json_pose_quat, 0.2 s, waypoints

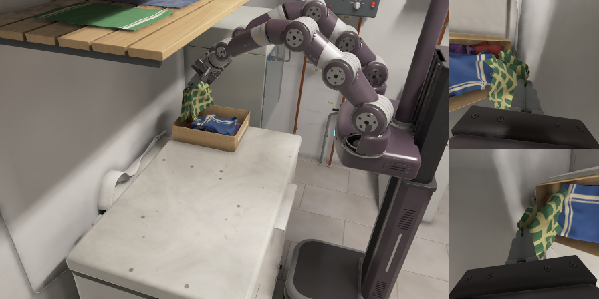R 704 -83 246, 65 14 -74, -75 0 -66, 2. L 703 27 247, 65 -18 -74, 75 0 66, 4. Base. Camera 175 1255 812, 26 -80 -54, -95 -32 2
{"right": {"position": [0.704, -0.083, 0.246], "rotation": [0.296, -0.679, 0.641, -0.202], "gripper": 0.002}, "left": {"position": [0.703, 0.027, 0.247], "rotation": [0.308, 0.682, 0.635, 0.192], "gripper": 0.004}, "base": [0.000, 0.000, 0.000]}

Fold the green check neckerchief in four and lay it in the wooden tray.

{"right": {"gripper": 0.000}, "left": {"position": [0.703, 0.028, 0.247], "gripper": 0.006}}
